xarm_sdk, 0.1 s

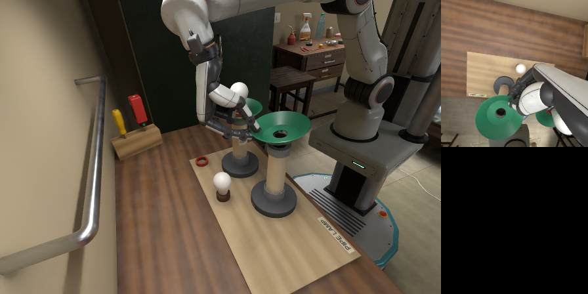R 585 -7 263, -61 53 -59, 45 -38 -81, 0, tips 21 58 176, 32 75 178, 10 75 176, -14 60 80, -31 60 73. Base. Camera 889 346 555, -42 -69 -59, -83 56 -6
arm.set_servo_cartesian([584.5, -6.6, 263.0, -126.3, -0.5, 49.5])
arm.set_gripper_position(0)
arm.move_thumb(21.4, 57.8, 175.7)
arm.move_index(32.4, 74.6, 177.6)
arm.move_middle(9.7, 74.5, 176.5)
arm.move_ring(-14.4, 60.1, 79.8)
arm.move_little(-31.3, 59.7, 72.6)
base.move(0.0, 0.0, 0.0)

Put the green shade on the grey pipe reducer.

arm.set_servo_cartesian([583.5, -7.3, 257.1, -126.6, -0.5, 49.6])
arm.move_thumb(26.5, 95.5, 156.9)
arm.move_index(28.8, 56.0, 168.9)
arm.move_middle(7.0, 58.4, 167.1)
arm.move_ring(-14.7, 60.5, 79.4)
arm.move_little(-30.7, 59.7, 72.6)
base.move(0.0, 0.1, 0.0)
